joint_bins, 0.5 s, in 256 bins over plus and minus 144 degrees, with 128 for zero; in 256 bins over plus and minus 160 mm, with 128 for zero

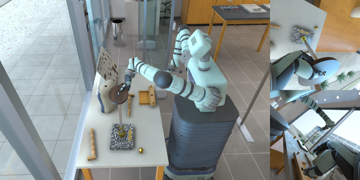R joints 47 117 -116 135 30 64 -24, 231 -300 132, 41 49 -77, 50 59 64, 54, tips 13 6 104, 17 72 105, 4 72 105. L joints 127 32 -101 81 131 -140 -2, 574 140 402, 51 86 8, -5 -6 100, 7, tips 13 -29 104, 17 -48 105, 4 -49 104. Torso joints 206. Base. Camera 522 1017 1142, -2 -77 -64, -100 4 -1

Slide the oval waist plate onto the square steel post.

128 128 128 128 128 128 128 169 128 128 128 128 128 128 128 128 128 124 127 127 130 124 131 130 0 128 128 128 128 128 128 128 128 128 128 128 128 128
